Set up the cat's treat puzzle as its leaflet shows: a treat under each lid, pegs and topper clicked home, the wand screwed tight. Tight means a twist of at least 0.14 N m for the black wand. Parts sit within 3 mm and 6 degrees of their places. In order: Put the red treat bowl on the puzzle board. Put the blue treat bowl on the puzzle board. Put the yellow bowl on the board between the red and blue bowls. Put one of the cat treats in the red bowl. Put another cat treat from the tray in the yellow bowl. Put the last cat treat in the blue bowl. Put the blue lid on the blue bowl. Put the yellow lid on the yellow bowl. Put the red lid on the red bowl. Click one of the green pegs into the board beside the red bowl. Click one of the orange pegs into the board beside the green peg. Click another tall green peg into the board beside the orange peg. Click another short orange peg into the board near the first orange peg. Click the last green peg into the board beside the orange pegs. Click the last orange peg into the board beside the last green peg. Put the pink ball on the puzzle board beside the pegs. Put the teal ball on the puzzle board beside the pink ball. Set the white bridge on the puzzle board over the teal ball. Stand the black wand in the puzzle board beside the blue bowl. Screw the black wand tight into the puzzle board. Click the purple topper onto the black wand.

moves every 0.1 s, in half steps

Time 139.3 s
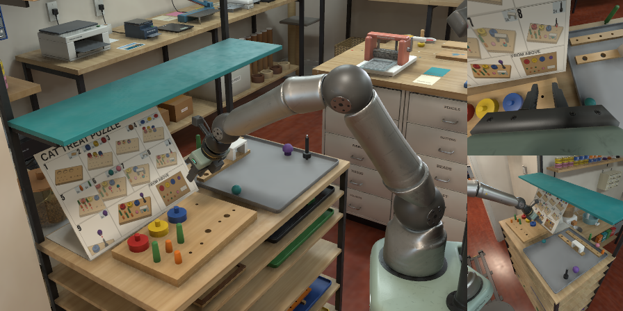C526 R467677590456579542569500572028e556591514

R507508608502516500500
R507510608502516502500
R503512608500514502500
R503512610500514500500
R501512610502514500506
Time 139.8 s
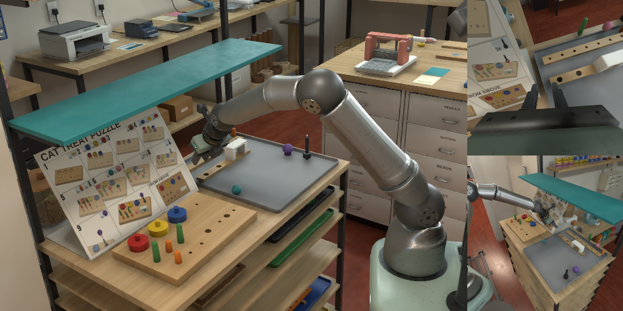C526 R469680620463579548579500562028e545597529

R497514608502516502500
R497516608502516502500
R495516608502514500500
R493514608502514502500e461562562
R491516606504514502500
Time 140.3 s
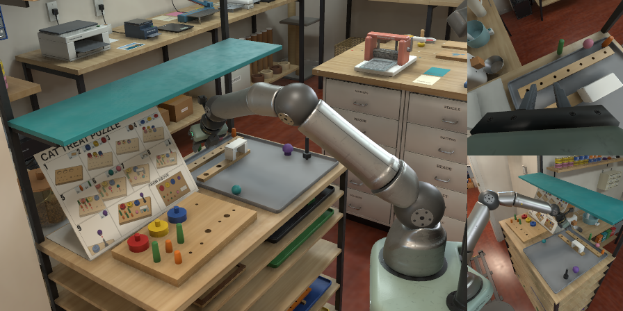C526 R467684650470578554587500549034e534612547

R492516600504514502500
R494516594502516502500
R494514580502512502500
R493510562502506502500
R496506540502504502500
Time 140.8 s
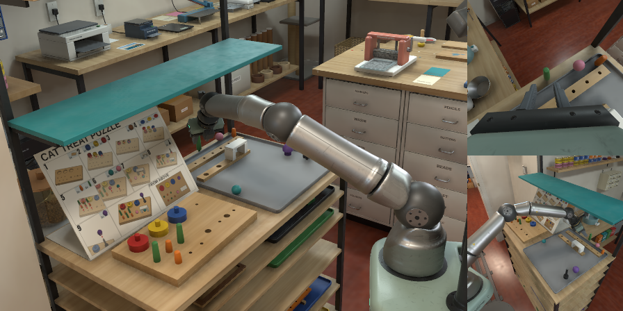C526 R466688674475577559592500539034e529629564

R499504516
hold
hold
hold
R493512512
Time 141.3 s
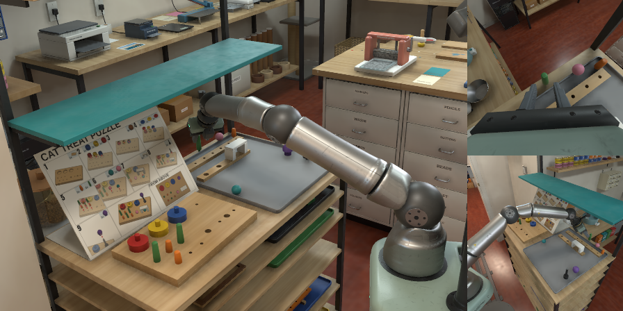C526 R465689676475577559592500538034e529631566

R489524524
R489534528
R489530524
R491526520
R495520516
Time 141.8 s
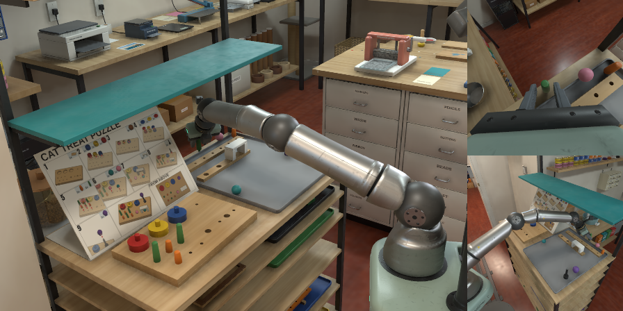C526 R463696682476577559592500538034e528641573

R498510510
R498506506
R498502502
hold
R500502500500500500466
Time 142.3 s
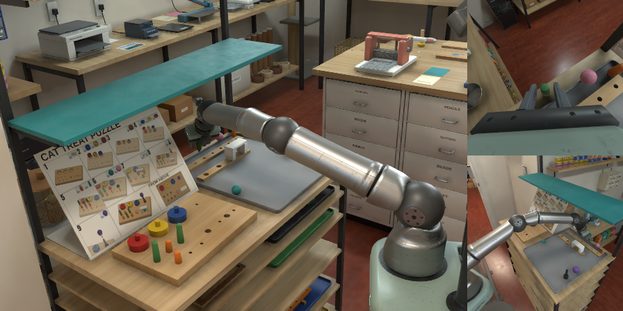C526 R462698684475577559592500538034e529643575

hold
hold
hold
R500498500
R500488500
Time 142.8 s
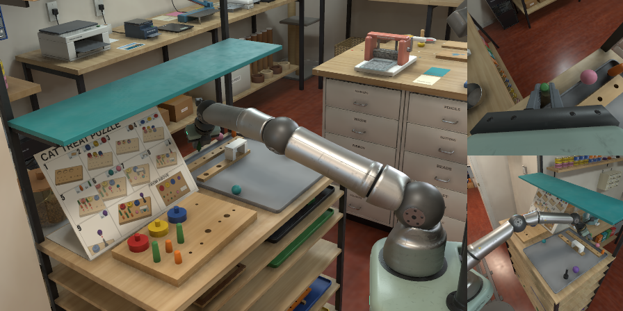C526 R462698684475577559592500538016e529643575

R500474496
R501462480
R502456458500498500500
R505458432500496500500
R512464416500496500500
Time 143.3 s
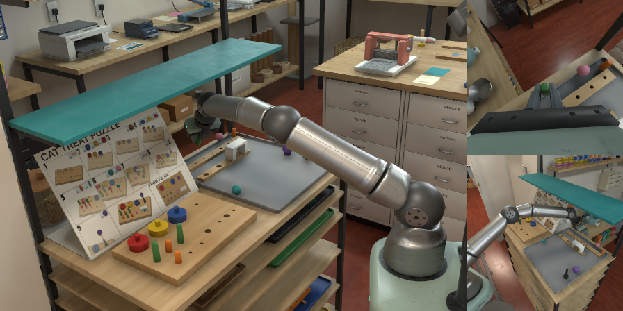C526 R463688672474576559592500540016e528631566

R514470405500496500500
R517476399500496498500e510428404
R519480395500494498500e514436407
R517484393
R515488393498496500500
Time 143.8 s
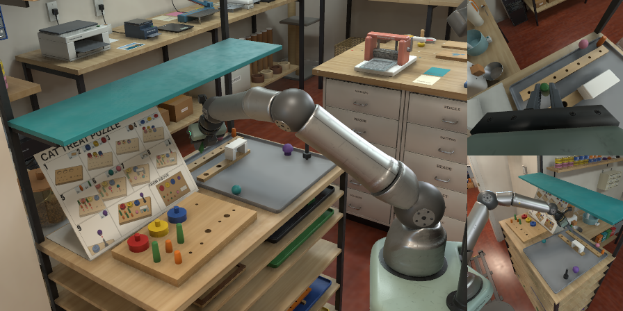C526 R468682644471576558590500545016e532612540

R511492392498496498500
R511494392500496498500
R509498390500496498500
R509498392500496500500
R509500392500494500500
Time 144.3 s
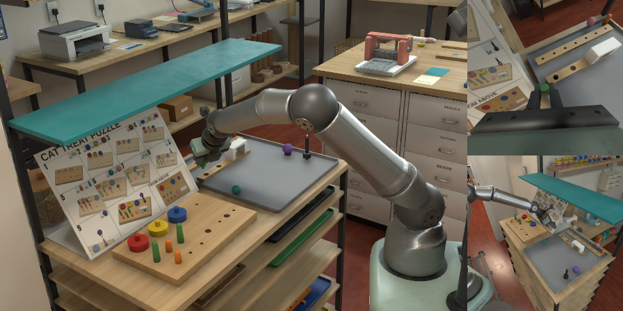C526 R471681614468576556587500549016e541601518

R509504392
R509504392500496498500
R507506392500496498500
R509508392498496500500e534504419
R507510392498494500500e536508422
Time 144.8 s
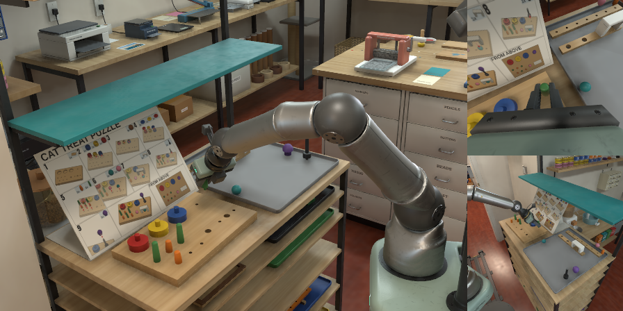C526 R473682584466577554585500553016e551599496

R507510392500494498500e537510424
R505512392500496498500
R503512392500496500500
R501514392500496500500
R499514394500494500500
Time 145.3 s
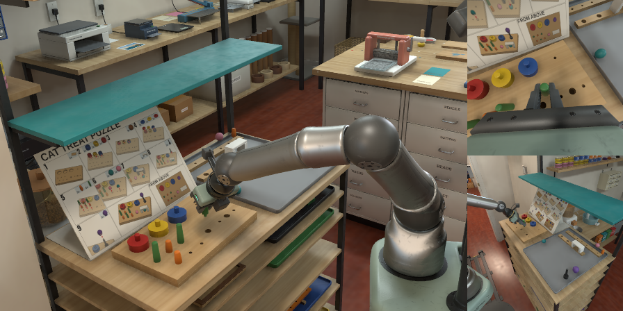C526 R474685553463577553582500557016e562603476

R493516398
R488516403500496500500
R480516413500494500500
R473514427500494500500
R468512445
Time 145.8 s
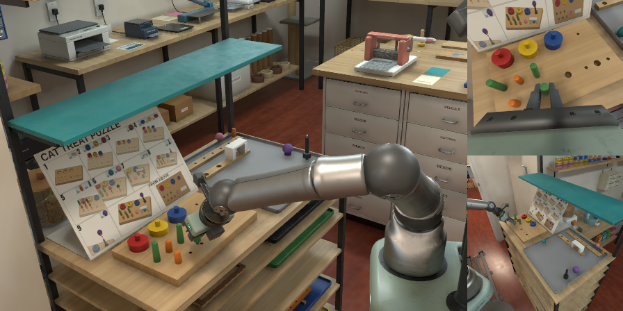C526 R469689530461577551580500560016e568612462

R470508461500498500500
R483504481
R494502494
hold
hold
R500504502500500498500
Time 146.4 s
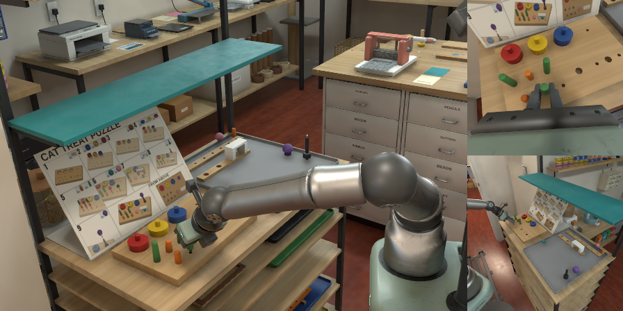C526 R466690526461577551579500561016e566615460

R500506504
R498508502500500498500
R500508502
R500510500
R500510500
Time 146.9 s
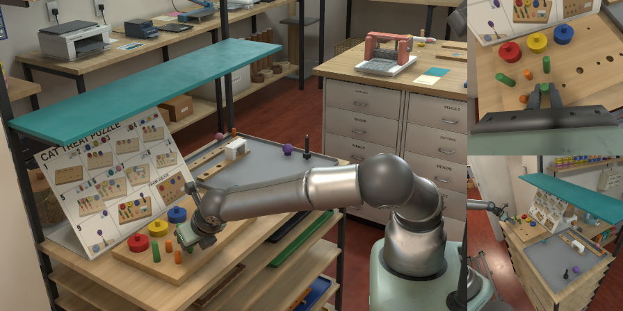C526 R466692526462577551579499561016e565616461

R500514500
R500516500
R500516500
R500518500
hold
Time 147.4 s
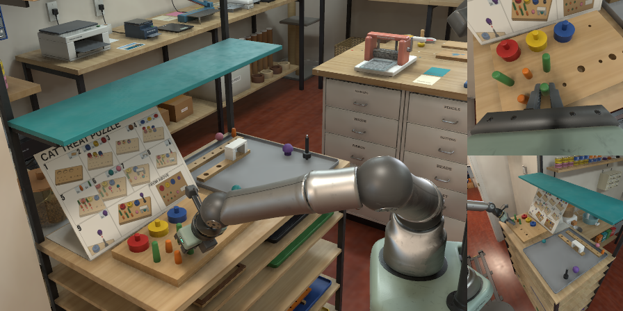C526 R466694526462577551579499561016e564617460

hold
R500504500
R500500500
R500498500
hold
hold
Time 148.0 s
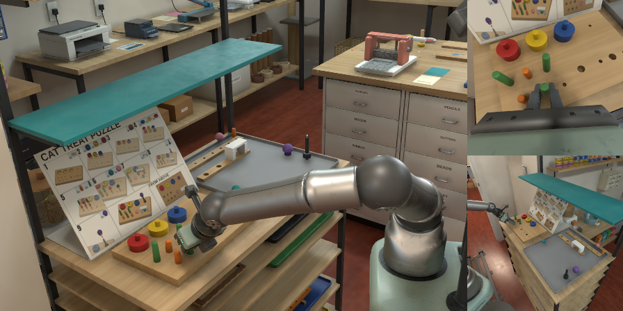C526 R466694526462577551579499561016e564616460

R500498500500500500515
R500498500500500500512
hold
hold
R502490496
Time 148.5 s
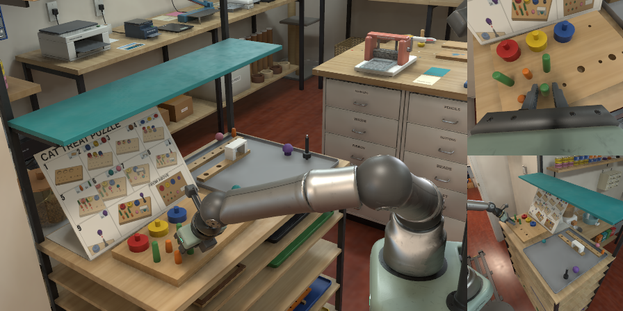C526 R466694526462577551579499561028e564616460

R506474492
R504458502
R493448524
R490450550
R499454576e486468541
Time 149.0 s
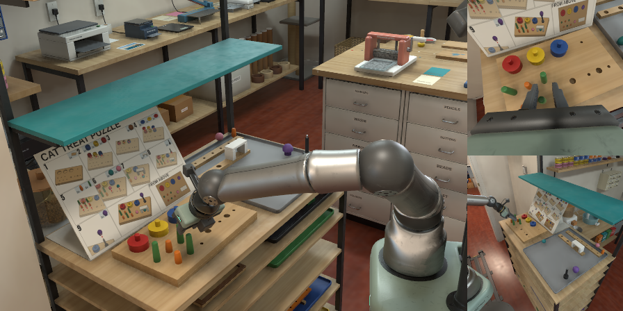C526 R465682533462577551579499561028e566611464

R508462594e486464549
R513472603e485460557
R515480607e483460561
R517488607e483464565
R519494607e483466569
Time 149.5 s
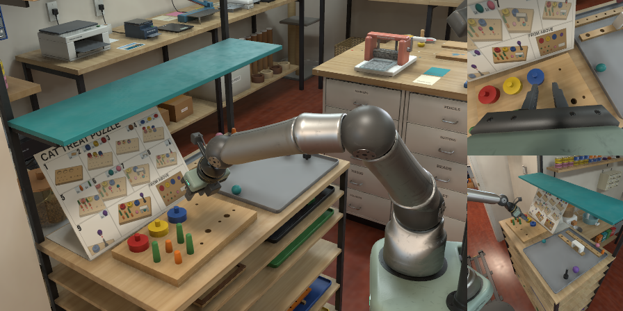C526 R469676562462577551579499561028e561600481

R521496605e485468571
R521500605500500502500e485472575
R521504607
R523504607
R525506605
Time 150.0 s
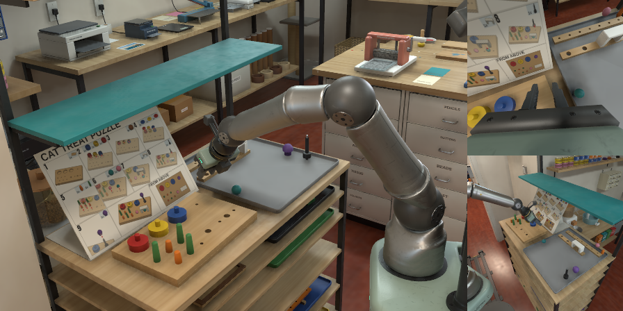C526 R475676592462577551579499561028e557593502

R523508605
R521506605
R521506605
R521506605
R519504607
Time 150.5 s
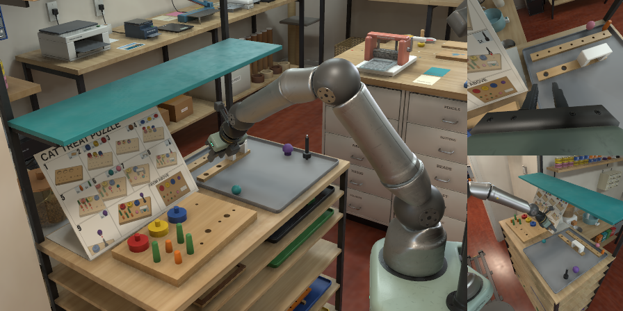C526 R481678621462577551579499561028e554591527

R517502607
R517504607
R517506609
R517506607500500502506e493524578
R517506607
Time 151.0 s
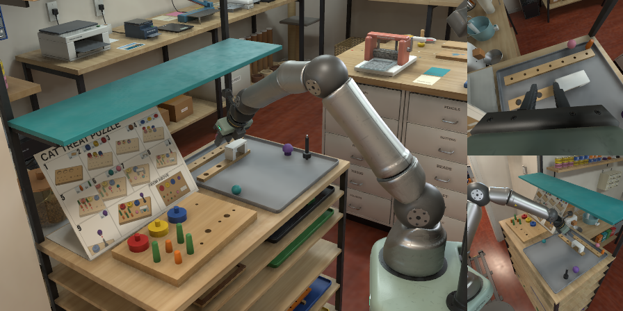C526 R486680651461577551579500561034e552595549

R517508605
R519512607
R519516605
R519520603
R521524603
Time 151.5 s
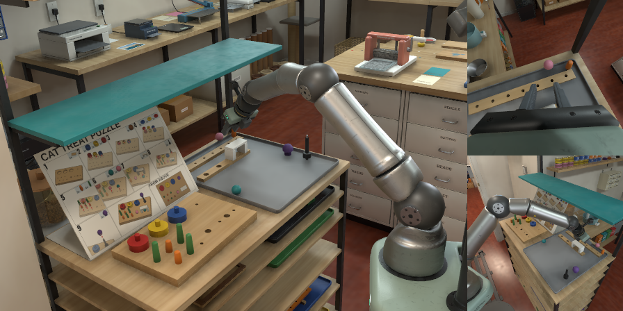C526 R491684680461577551579500561034e551607572

R521526603
R520526595
R516524581
R510516554
R505506522
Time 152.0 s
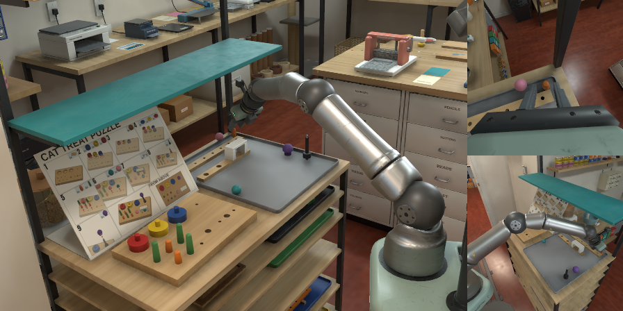C526 R495690701461577551579500561034e553623590

R500500502
R500500500
hold
hold
R494510508
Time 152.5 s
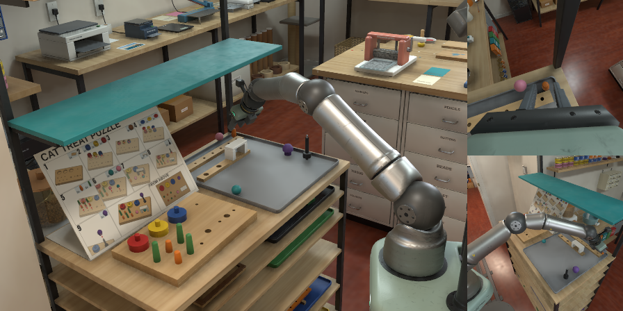C526 R495690701461577551579500561034e553624590

R489520514
R489522514
R494514510
R496510508
R496506506
